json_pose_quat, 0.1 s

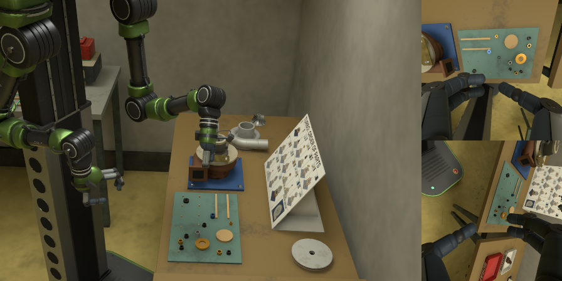R 247 -136 221, 31 56 -77, 40 66 64, 46, tips 0 -32 130, 12 31 131, -12 31 131. L 442 128 258, 0 6 -100, 39 -92 -6, 20, tips 0 19 129, 12 -18 130, -12 -18 131. Base. Camera 1082 -1030 1184, -41 74 -53, 86 50 4
{"right": {"position": [0.247, -0.136, 0.221], "rotation": [0.081, 0.249, 0.907, 0.329], "gripper": 0.046, "thumb": [0.000, -0.032, 0.130], "index": [0.012, 0.031, 0.131], "middle": [-0.012, 0.031, 0.131]}, "left": {"position": [0.442, 0.128, 0.258], "rotation": [0.031, -0.979, -0.201, -0.005], "gripper": 0.020, "thumb": [0.000, 0.019, 0.129], "index": [0.012, -0.018, 0.130], "middle": [-0.012, -0.018, 0.131]}, "base": [0.000, 0.000, 0.000]}

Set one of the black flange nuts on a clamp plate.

{"right": {"gripper": 0.047, "index": [0.012, 0.032, 0.131]}, "left": {"position": [0.447, 0.117, 0.190], "rotation": [0.032, -0.996, -0.084, -0.004], "index": [0.012, -0.018, 0.131]}}
